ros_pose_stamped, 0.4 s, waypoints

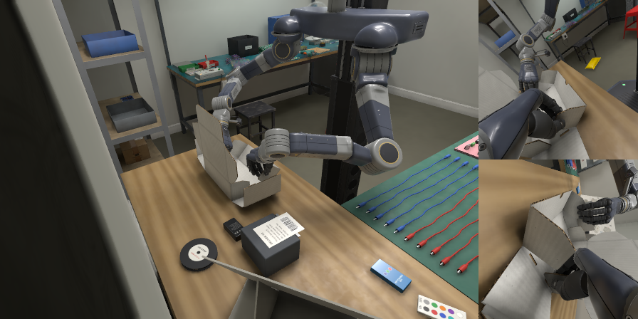R 515 -100 33, 58 0 -81, -3 100 -2, 0, tips 15 41 124, 21 53 126, 4 51 124, -12 51 121, -28 49 108. L 434 125 73, -12 -11 -99, 10 99 -12, 0, tips 16 -42 124, 23 -55 126, 5 -53 126, -13 -49 122, -27 -49 109. Base. Camera 879 787 637, -39 -75 -54, -86 51 -7
right_pose: {position: {x: 0.5155, y: -0.1003, z: 0.0327}, orientation: {x: -0.019, y: 0.952, z: -0.005, w: 0.306}}
right_gripper: {position: 0.0000}
right_thumb: {thumb_x: 0.0152, thumb_y: 0.0408, thumb_z: 0.1235}
right_index: {index_x: 0.0213, index_y: 0.0527, index_z: 0.1260}
right_middle: {middle_x: 0.0038, middle_y: 0.0514, middle_z: 0.1239}
right_ring: {ring_x: -0.0120, ring_y: 0.0506, ring_z: 0.1213}
right_little: {little_x: -0.0279, little_y: 0.0485, little_z: 0.1084}
left_pose: {position: {x: 0.4338, y: 0.1254, z: 0.0735}, orientation: {x: -0.054, y: -0.995, z: 0.060, w: 0.055}}
left_gripper: {position: 0.0000}
left_thumb: {thumb_x: 0.0161, thumb_y: -0.0423, thumb_z: 0.1240}
left_index: {index_x: 0.0228, index_y: -0.0547, index_z: 0.1255}
left_middle: {middle_x: 0.0045, middle_y: -0.0526, middle_z: 0.1259}
left_ring: {ring_x: -0.0128, ring_y: -0.0488, ring_z: 0.1219}
left_little: {little_x: -0.0275, little_y: -0.0492, little_z: 0.1090}
base: {forward: 0.0000, left: 0.0000, turn_left: 0.000}

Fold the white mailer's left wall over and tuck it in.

right_pose: {position: {x: 0.5156, y: -0.1014, z: 0.0291}, orientation: {x: -0.019, y: 0.953, z: -0.006, w: 0.303}}
right_thumb: {thumb_x: 0.0230, thumb_y: 0.0787, thumb_z: 0.1006}
right_index: {index_x: 0.0180, index_y: 0.0236, index_z: 0.1099}
right_middle: {middle_x: 0.0048, middle_y: 0.0431, middle_z: 0.1197}
right_ring: {ring_x: -0.0118, ring_y: 0.0492, ring_z: 0.1208}
right_little: {little_x: -0.0279, little_y: 0.0468, little_z: 0.1082}
left_pose: {position: {x: 0.4379, y: 0.1261, z: 0.0722}, orientation: {x: -0.057, y: -0.993, z: 0.058, w: 0.083}}
left_thumb: {thumb_x: 0.0212, thumb_y: -0.0842, thumb_z: 0.0971}
left_index: {index_x: 0.0191, index_y: -0.0313, index_z: 0.1132}
left_middle: {middle_x: 0.0049, middle_y: -0.0365, middle_z: 0.1168}
left_ring: {ring_x: -0.0118, ring_y: -0.0436, ring_z: 0.1188}
left_little: {little_x: -0.0275, little_y: -0.0491, little_z: 0.1089}
base: {forward: -0.0001, left: 0.0000, turn_left: 0.000}
